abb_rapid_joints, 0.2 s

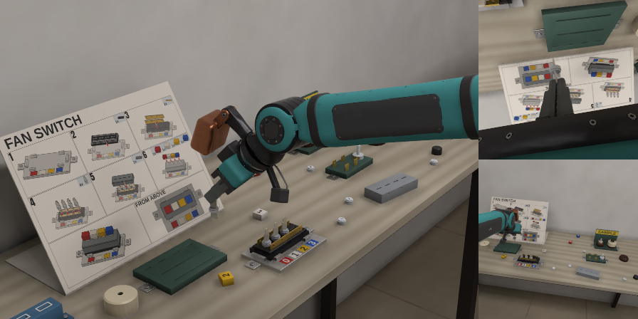R joints 3 -23 129 6 31 -9, 566 -16 136, 68 2 -73, -2 100 0, 1. Camera -122 951 715, 50 -77 -39, -84 -54 -3
MoveAbsJ [3.3,-22.7,128.5,6.1,31.2,-8.5], vmax, fine, tool0;
g_MoveTo 0.6;

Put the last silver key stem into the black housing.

MoveAbsJ [0.5,-23.7,129.2,-14.8,32.8,21.2], vmax, fine, tool0;
g_MoveTo 0.0;
